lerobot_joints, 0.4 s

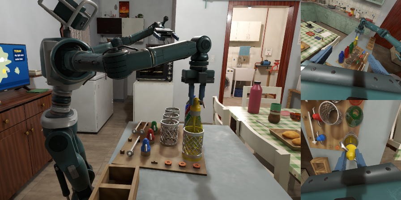R joints 88 69 -74 70 -96 103 -79, 472 -527 239, 0 0 -100, 98 -18 0, 27. L joints 104 13 -70 38 -40 80 -58, 594 -7 501, -3 -93 -37, -100 4 0, 110. Torso joints 481. Base. Camera 37 -1167 421, 35 91 -23, 93 -36 2
{"right_j1.pos": 88.2, "right_j2.pos": 68.7, "right_j3.pos": -73.7, "right_j4.pos": 70.2, "right_j5.pos": -95.8, "right_j6.pos": 103.5, "right_j7.pos": -78.9, "right_grip.pos": 24, "left_j1.pos": 103.7, "left_j2.pos": 13.2, "left_j3.pos": -70.2, "left_j4.pos": 37.8, "left_j5.pos": -39.6, "left_j6.pos": 80.2, "left_j7.pos": -58.3, "left_grip.pos": 100, "t1.pos": 481.0, "forward.pos": 0.0, "left.pos": 0.0, "turn_left.pos": 0.0}

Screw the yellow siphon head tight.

{"right_j1.pos": 87.4, "right_j2.pos": 69.1, "right_j3.pos": -74.6, "right_j4.pos": 70.5, "right_j5.pos": -95.5, "right_j6.pos": 102.1, "right_j7.pos": -26.3, "right_grip.pos": 14, "left_j1.pos": 103.9, "left_j2.pos": 12.5, "left_j3.pos": -70.3, "left_j4.pos": 36.7, "left_j5.pos": -39.6, "left_j6.pos": 80.5, "left_j7.pos": -58.5, "left_grip.pos": 100, "t1.pos": 480.7, "forward.pos": 0.0, "left.pos": 0.0, "turn_left.pos": 0.0}
